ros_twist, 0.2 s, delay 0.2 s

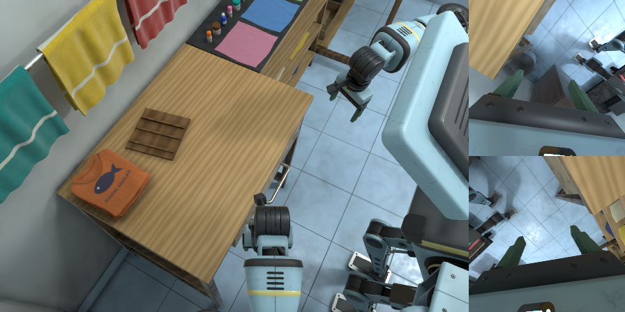R 429 -268 882, 5 -1 -100, 89 -45 4, 90. L 448 260 889, 1 -1 -100, -88 -48 0, 90. Base. Camera 393 494 1811, 25 -41 -88, -87 -49 -2

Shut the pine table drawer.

finished: true
